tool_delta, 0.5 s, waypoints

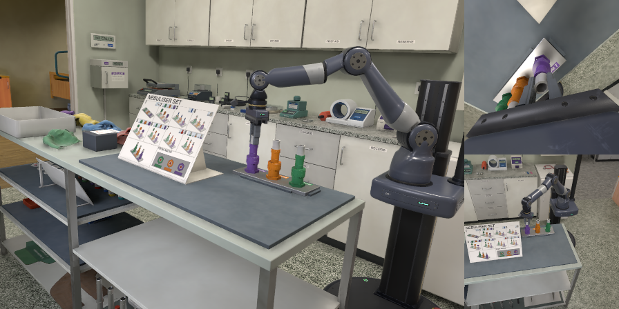R 99 274 1304, -1 100 0, -30 0 95, 24. Base. Camera 421, 1 25 97, 100 -6 0

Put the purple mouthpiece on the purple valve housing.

R501500501500499499499 B500500500
